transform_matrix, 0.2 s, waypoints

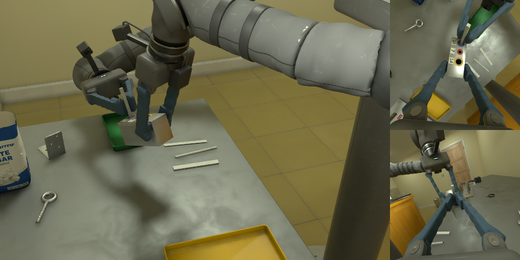R 634 -67 153, -9 98 17, 98 12 -15, 4. L 601 12 144, 13 -22 -97, -87 -50 0, 40. Camera 786 691 588, -31 -78 -55, -93 37 0
right matrix: 0.167 0.982 -0.090 0.634 -0.152 0.116 0.982 -0.067 0.974 -0.150 0.169 0.153; gripper: 0.004
left matrix: 0.480 -0.867 0.130 0.601 -0.840 -0.497 -0.218 0.012 0.253 -0.005 -0.967 0.144; gripper: 0.040

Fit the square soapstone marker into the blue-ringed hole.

right matrix: 0.167 0.982 -0.091 0.634 -0.151 0.117 0.982 -0.066 0.974 -0.150 0.168 0.152; gripper: 0.026
left matrix: 0.480 -0.867 0.132 0.601 -0.839 -0.498 -0.221 0.013 0.258 -0.005 -0.966 0.146; gripper: 0.030
